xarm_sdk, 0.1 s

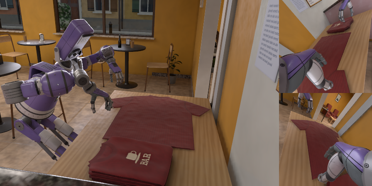R 442 -273 170, 0 0 -100, 66 75 0, 60, tips 15 10 124, 21 84 126, 4 84 125, -12 85 122. L 395 164 176, 1 0 -100, -80 60 -1, 60, tips 15 -10 124, 21 -84 126, 4 -84 125, -12 -85 122. Base. Camera 831 -1323 698, -16 92 -36, 98 18 3
right.set_servo_cartesian([441.6, -273.0, 170.0, -179.8, 0.1, 138.4])
right.set_gripper_position(528)
right.move_thumb(14.8, 9.7, 124.2)
right.move_index(21.0, 84.3, 125.7)
right.move_middle(4.1, 84.3, 125.4)
right.move_ring(-12.4, 85.3, 121.7)
left.set_servo_cartesian([395.4, 163.9, 176.3, -179.5, 0.1, -126.7])
left.set_gripper_position(529)
left.move_thumb(14.9, -9.7, 124.3)
left.move_index(20.9, -84.3, 125.6)
left.move_middle(4.1, -84.5, 125.1)
left.move_ring(-12.4, -84.8, 121.6)
base.move(0.0, 0.0, 0.0)

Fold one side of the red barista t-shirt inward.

right.set_servo_cartesian([448.7, -266.8, 148.0, -179.8, 0.1, 147.9])
right.set_gripper_position(530)
right.move_thumb(14.7, 9.3, 124.2)
right.move_index(20.9, 84.5, 125.7)
right.move_middle(4.1, 83.6, 125.3)
right.move_ring(-12.4, 85.1, 121.7)
left.set_servo_cartesian([387.0, 170.5, 148.3, -179.8, -0.3, -133.7])
left.set_gripper_position(534)
left.move_thumb(14.6, -9.1, 124.2)
left.move_index(20.9, -84.5, 125.6)
left.move_middle(4.1, -84.8, 125.3)
left.move_ring(-12.4, -84.7, 121.6)
base.move(0.0, 0.1, 0.0)
